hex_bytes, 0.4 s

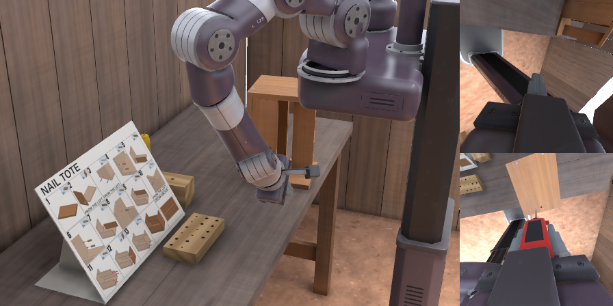R 229 393 1746, -1 100 0, 37 0 93, 46. L 122 656 1217, 33 64 69, 20 -76 62, 0. Base. Camera 1663, 0 42 91, 100 0 0

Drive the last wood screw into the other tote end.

7B78D38FE8008008009DF7FC803803800800800FFF800800800
